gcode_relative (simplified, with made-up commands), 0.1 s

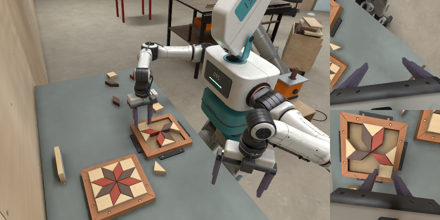R 474 -63 917, 0 0 -100, 100 7 0, 56. L 330 440 1028, 0 0 -100, -77 64 0, 128. Base. Camera 726 740 1657, -32 -72 -62, -92 38 4

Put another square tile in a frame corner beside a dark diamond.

T1 G91 G1 X-5.2 Y-14.9 Z4.9 A0.0 B-0.1 C0.9 S65.8
